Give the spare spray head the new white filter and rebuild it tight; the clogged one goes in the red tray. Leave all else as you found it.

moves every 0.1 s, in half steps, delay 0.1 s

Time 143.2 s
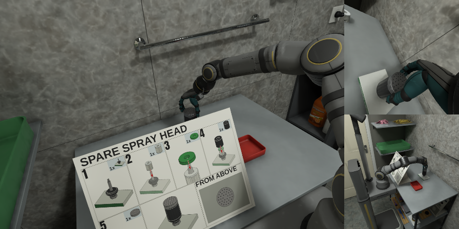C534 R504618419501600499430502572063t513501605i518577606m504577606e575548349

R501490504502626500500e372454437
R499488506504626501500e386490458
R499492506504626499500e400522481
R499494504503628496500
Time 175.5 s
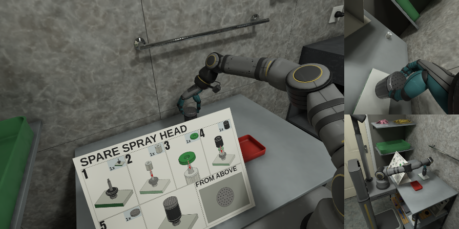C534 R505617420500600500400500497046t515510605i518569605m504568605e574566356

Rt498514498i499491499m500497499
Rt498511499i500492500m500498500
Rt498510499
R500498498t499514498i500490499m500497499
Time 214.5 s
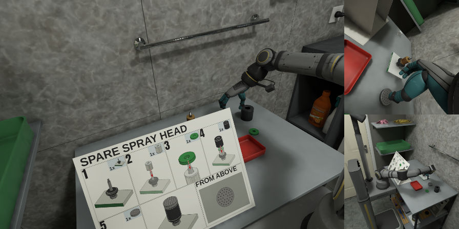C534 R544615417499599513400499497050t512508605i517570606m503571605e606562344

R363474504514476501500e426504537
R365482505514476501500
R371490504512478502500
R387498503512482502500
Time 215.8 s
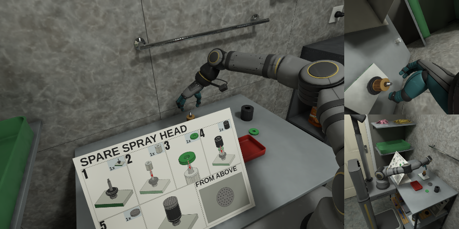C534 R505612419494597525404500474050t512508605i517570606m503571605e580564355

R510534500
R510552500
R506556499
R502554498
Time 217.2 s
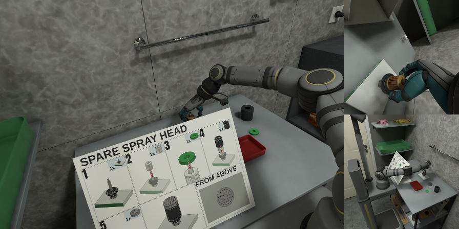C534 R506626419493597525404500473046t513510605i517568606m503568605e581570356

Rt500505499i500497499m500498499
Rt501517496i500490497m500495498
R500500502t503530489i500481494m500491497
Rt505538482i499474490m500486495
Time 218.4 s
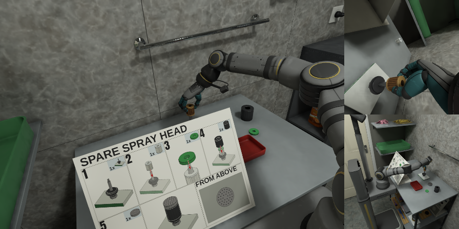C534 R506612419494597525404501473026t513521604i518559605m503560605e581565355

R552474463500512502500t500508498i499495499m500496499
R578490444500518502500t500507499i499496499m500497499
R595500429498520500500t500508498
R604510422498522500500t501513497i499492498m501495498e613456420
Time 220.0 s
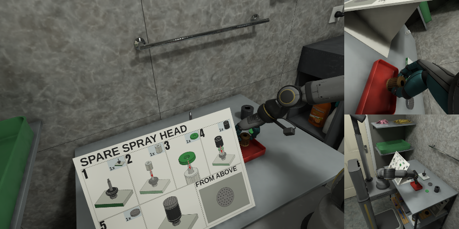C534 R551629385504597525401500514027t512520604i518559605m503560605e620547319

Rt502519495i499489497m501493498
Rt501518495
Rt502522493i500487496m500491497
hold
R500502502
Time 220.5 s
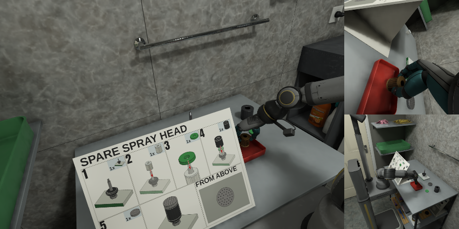C534 R551629385504597525401500514026t513520604i518558605m503560605e620547319

R500516502496500499500
R499532504492500498500t502521494
R500546502492500498500
R500548502t501519495i499488497m501492498
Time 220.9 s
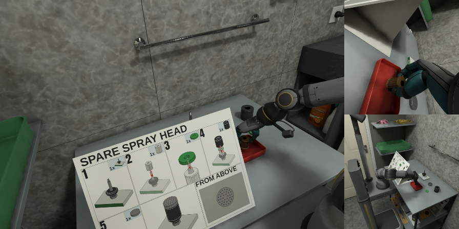C534 R551633385504597522401501514026t513520604i518558605m503560605e620548321

R500540500498500500500t501517495i499490498
R498528500t501516496i499491498m501493498
R500516502t501515496i499492498
Rt501513497m500494498
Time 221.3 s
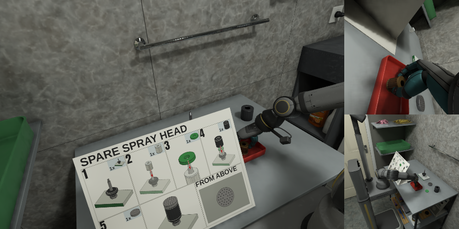C534 R551639385504598521401501514027t513520604i518558605m504560605e620551325

R500502502i499492498
hold
Rt501516496m500494498
Rt501512497i500494499m500495499
R500500500t500504500i500498500m500498500
R500498502t500499500i500501500m500501500
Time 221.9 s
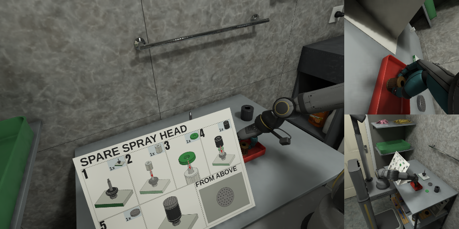C534 R551640385504598521401501514027t512519604i518558605m503560605e619552325

Rt500499500i500501500m500501500
Rt500498500i500502500m500502500
Rt500498500i500503500m500503500
R500496500t500494500i500506500m500506500
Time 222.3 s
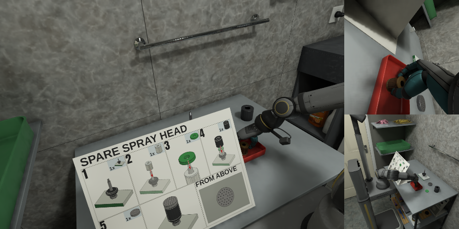C534 R551640385504598521401501514031t512517605i518560605m503562605e619552325

R500480500t500491500i500510500m500509500
R500460500m500507500
R500440502498506502500
R499428506495514503500
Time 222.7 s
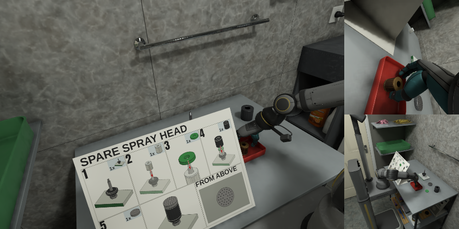C534 R551636385504598521401501514048t512509605i518570605m503570605e620550324

R501422516495522503500
R501422527493528505500
R502426543493532505500
R505430560493534505500
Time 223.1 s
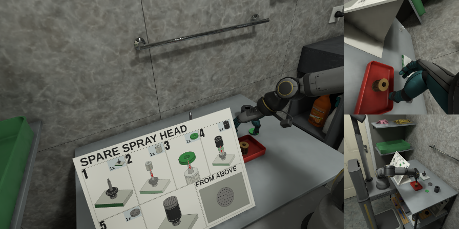C534 R551622388505598517404500527050t512508605i518570605m503570605e618544319

R505436578493536505500e472482519
R507442591491538506500e467490532
R509452603491540506500e463498544
R510462610491542506500
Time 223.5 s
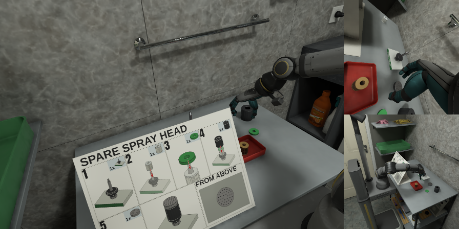C534 R553611401505599511412499548050t512508605i518570605m503571605e613540321

R509470614493542507500
R509478614493542507500
R510488610493540507500
R509496602493538505500
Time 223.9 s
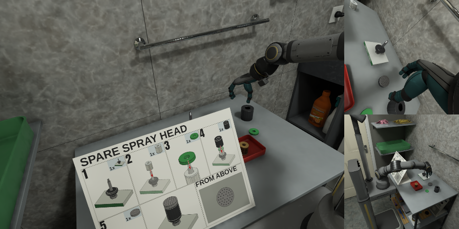C534 R554606420502600504427499568050t512508605i518570605m503571605e605541331

R509504581495530503500
R507508560498526502500
R504510533500540500500
R501508515500560500500
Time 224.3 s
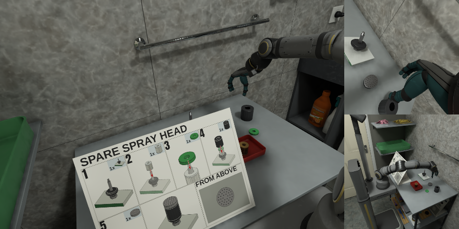C534 R556607434500600500441500581050t512508605i518570605m503571605e597546341

R500504502500590500500
R500502498500612500500
R500496500500626500500e369452483
R500492502502632498500
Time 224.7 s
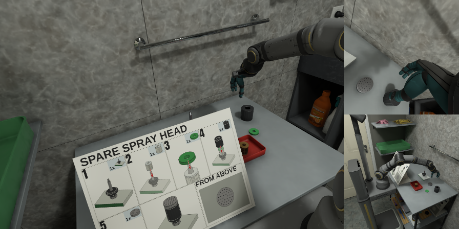C534 R555608435500600498491502600050t512508605i518570605m503571605e584537339

R502492502502634498500
R502496502503630496500
R500498500501610496500
R500500498501586496500
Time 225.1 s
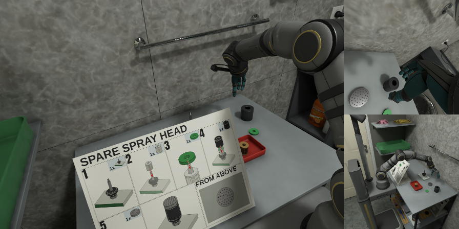C534 R556607435498600500564501577050t512508605i518570605m503571605e565537340

R500502498500552498500
hold
R500502498498506498500
hold
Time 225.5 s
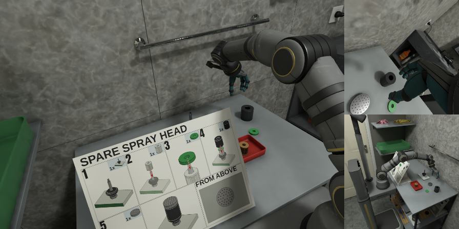C534 R556607435499600501584500554050t512508605i518570605m503571605e558544345

hold
hold
B500504500
B500511500
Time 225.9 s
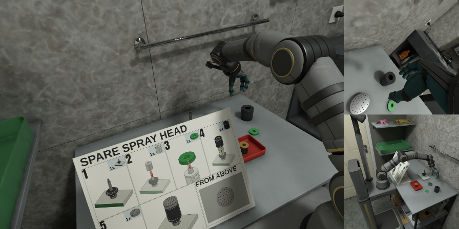C534 R556607435500600500584500554050t512508605i518570605m503571605e558544345

B500519500
B500527500
B500535500
B499543500
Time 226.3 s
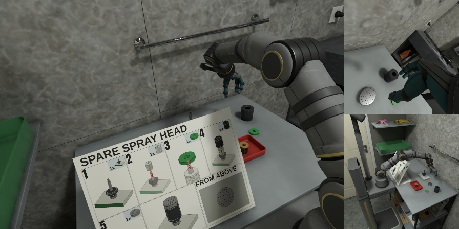C534 R548607431500600500584500555050t512508605i518570605m503571605e552544342

B499550500
B499556500
B499561500
B499566500
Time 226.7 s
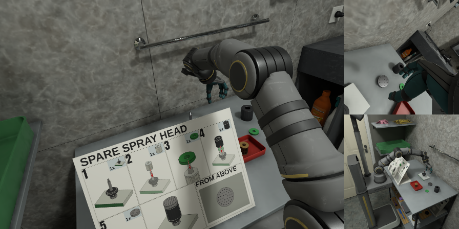C534 R529607423500600500584500555050t512508605i518570605m503571605e534544334

B499569500
B500572501
B499574501
B499576500
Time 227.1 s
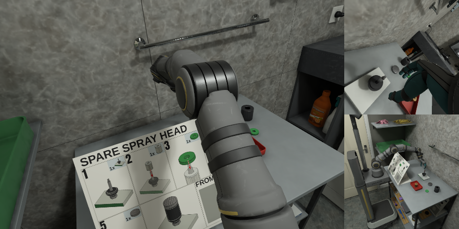C534 R502607411500600500584500555050t512508605i518570605m503571605e508544322

B499576500
B499575500
B499574500
B499571500
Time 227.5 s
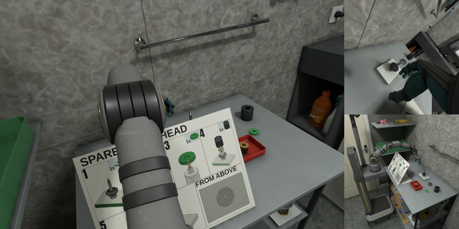C534 R474607398500600500584500555050t512508605i518570605m503571605e480544309

B499567500
B499563500
B500558500
B500552500
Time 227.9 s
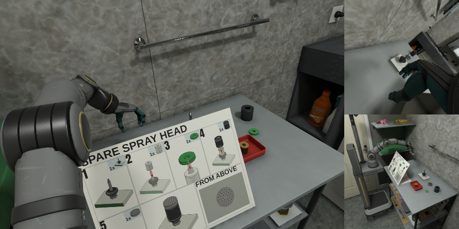C534 R449607387500600500584500555050t512508605i518570605m503571605e454544298

B500545500
B499538500
B499530501
B500522501
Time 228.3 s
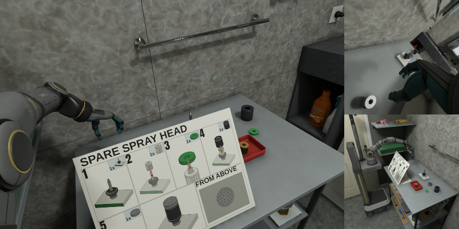C534 R433607379501600500584500555050t512508605i518570605m503571605e437544290

B500514500
hold
hold
hold
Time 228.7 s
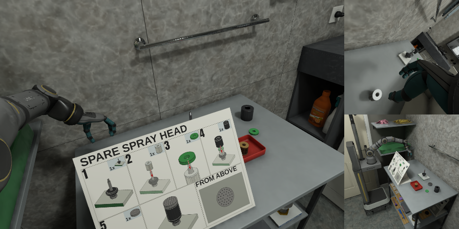C534 R428607377500600500584500555050t512508605i518570605m503571605e431544287

hold
hold
R499518496
R498540491500502500500
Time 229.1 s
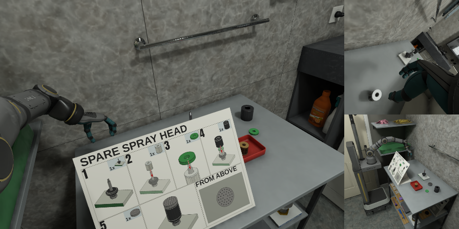C534 R428607377500600500584500555050t512508605i518570605m503571605e431544287

R496568489500504500500
R498584489500506500500
R500592492500506500500
R499590494
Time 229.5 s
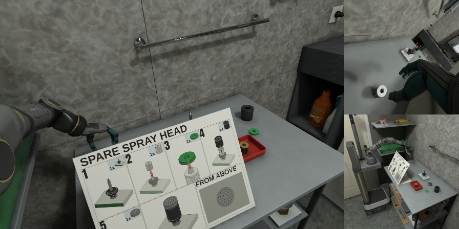C534 R428619376500600500585500553050t512508605i518570605m503571605e430546288

R498578498500504502500
R500564500
R500552500
R500546500
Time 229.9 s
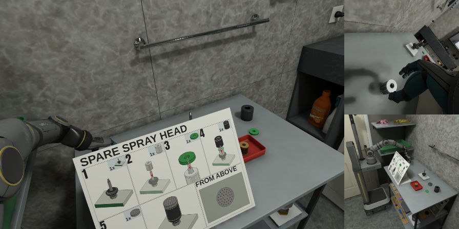C534 R428632375500600500586500551050t512508605i518570605m503571605e428552291

R500542500
R502538500
R502526500
hold
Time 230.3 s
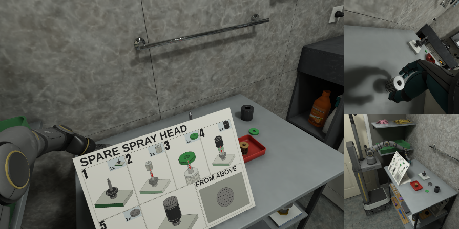C534 R428640375500600500586500551050t512508605i518570605m503571605e427556293

hold
R500500500
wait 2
R500500498t500506500i500495500m500494500
R498500498500500498500t500511500i500489500m500489500
Rt500512500i500488500m500488500
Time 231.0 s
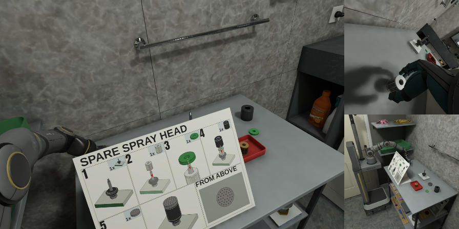C534 R427641375500600500586500551049t512508605i518570605m503570605e427557293

Rt501505499i500497499m500498499
Rt502519495i499489497m500494498
Rt504533487i499479493m500489496
Rt504535485i499475492m501486496
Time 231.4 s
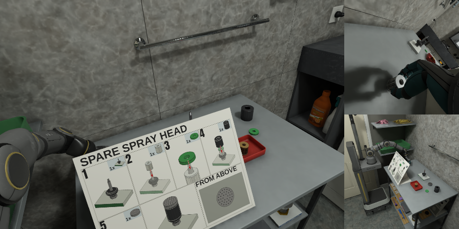C534 R427641375501600500586500551029t513519604i518561605m503561605e426557293

R502496500t502527490i500480494m501490497
R502482500t502526490i499481494
R502460500t501524492i499483495m501491497
R500434500t501519494i499487497m500493498
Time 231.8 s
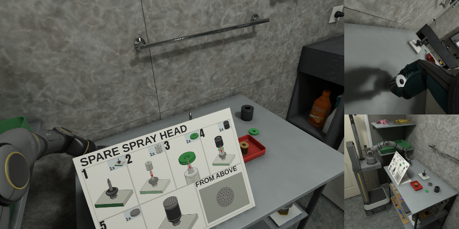C534 R427640375501600500586500551026t513521604i519559605m503560605e426556293

R500412500t501515496i500490498m500494499
R500396500t501512497i499492498m500496499e518454479
R500388500t501510498i499493499
R502388500t500508498i499493498
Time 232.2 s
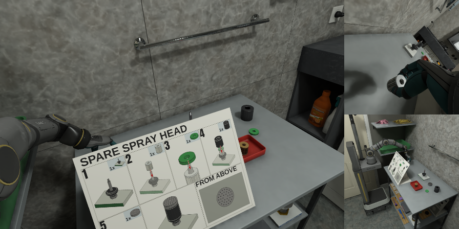C534 R427627375500600500586500551027t512520604i518560605m503560605e428550290

R502394500t501510497i499492498
R500414500t501514496i499490497m501495498
R500434500t501519495i499488497m501494498
R500462500t502523493i500486496m501493497
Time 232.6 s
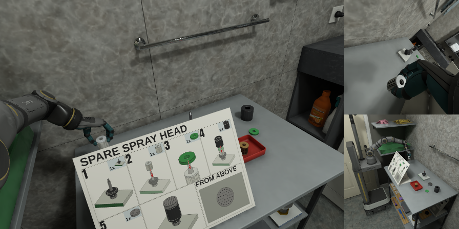C534 R427608375500600500586500551027t512519604i518559605m503559605e430543287

R500480500t502525492i500485495m500492497
hold
hold
hold
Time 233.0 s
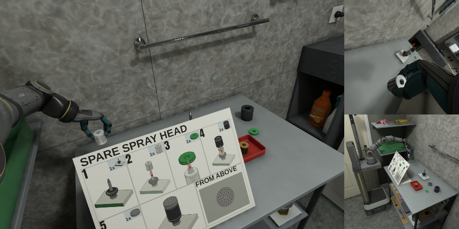C534 R427603375500600500586500551026t512520604i519558605m503559604e430542286

Rt503522493i498487496
hold
Rt503520494i499488497m501493498
R502500500t503519494i499489497m501494498
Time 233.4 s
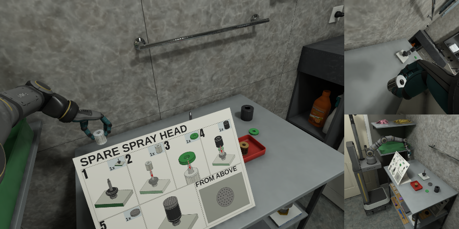C534 R427604375501600500586500551026t512520604i518559605m503559604e430542286

Rt502519495
Rt502518495
hold
hold
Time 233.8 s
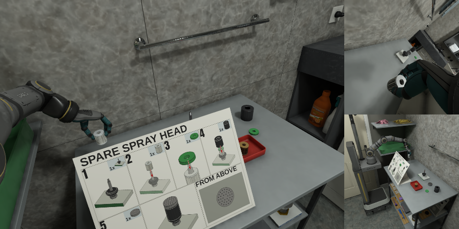C534 R427604375501600500586500551027t513520604i517559605m503559604e430542286

B500498500
Rt502519494i500488497 B500493500
R502500500 B500485500
B501477500
Rt502521494i499486497m501493498 B501468500
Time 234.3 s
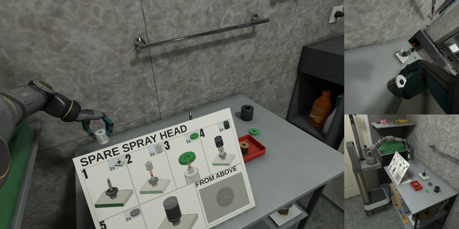C534 R429604376501600500586499551027t513520604i518559605m503559604e433542287

B501461500
B501454500
Rt501520494i499487496 B501447500
Rt501518495i499488496 B501441500
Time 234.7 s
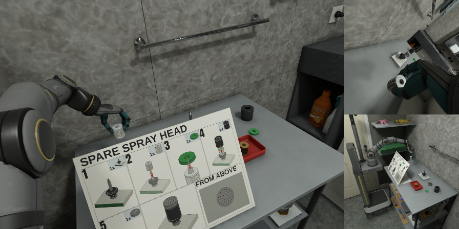C534 R444604382501600500586499551027t513520604i518559605m504560605e447542294

Rt501516496i499489497m500494498 B501436500
Ri499490497 B501432500
B501429500
B502426501
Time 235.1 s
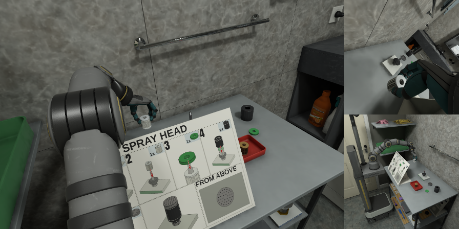C534 R467604393501600500586499551027t512520604i518559605m503560605e470542304

Rt502518495i499489497 B502425501
Rt502519495i499488497m501493498 B502424500
Rt502520494 B501425500
Rt503521494i499487497 B501426500
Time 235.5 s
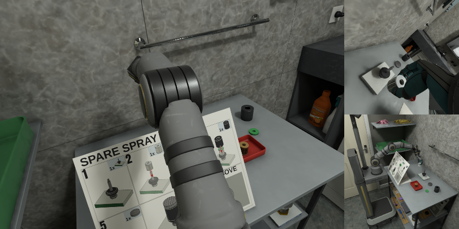C534 R495604406501600500586500551027t512520604i518559605m503559604e497542317

B501428500
B502431500
B502435500
Rt502519494i499487496 B501440500
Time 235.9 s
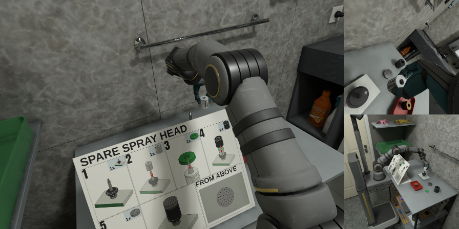C534 R522604419500600500586500551027t513520604i518559605m504560605e524542330

B501445500
Rt502518495i499488497 B501452500
B501459500
B500466500
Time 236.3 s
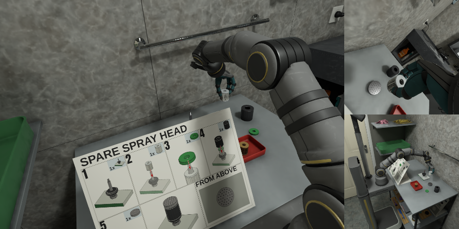C534 R543604428500600500586500551027t513520604i518559605m504559605e545542339

B500474500
B500482500
B501491500
hold
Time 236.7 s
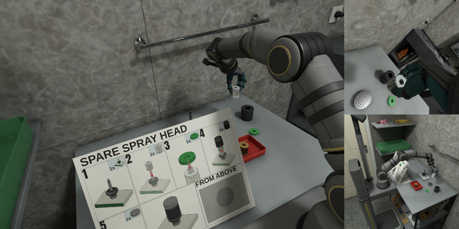C534 R553604433500600500586500551027t513520604i518559605m504559605e556542344

Rt501519494i499487496
hold
Rt502520494
Rt502522493i499486496m500492497
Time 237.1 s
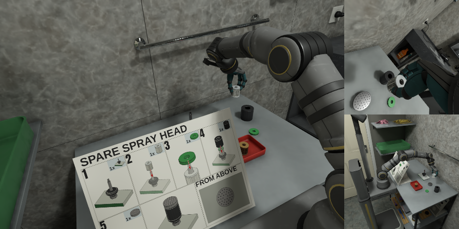C534 R553604433501600500586500551027t512520604i518559605m504559605e556542345

Rt502523493
hold
hold
R500500500500486500500
